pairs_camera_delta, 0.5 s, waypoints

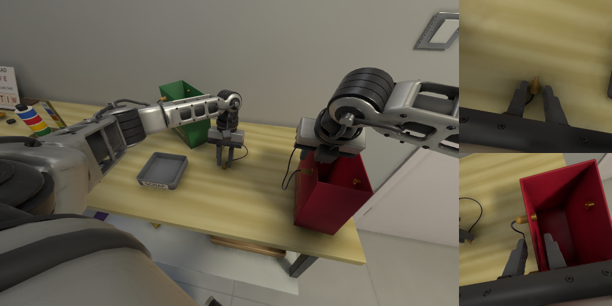R 200 8 433, 12 39 91, 96 19 -21, 30. L -18 34 621, -8 90 44, -97 -17 18, 26. Base. Head 33 44. Camera 474, 0 -73 -69

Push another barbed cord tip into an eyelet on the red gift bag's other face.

R: position x=+0 y=+8 z=+8 | L: position x=+0 y=+5 z=+5 rotation rx=+0.1 ry=-0.1 rz=+0.0 | head pan=-0.1 tilt=-0.1
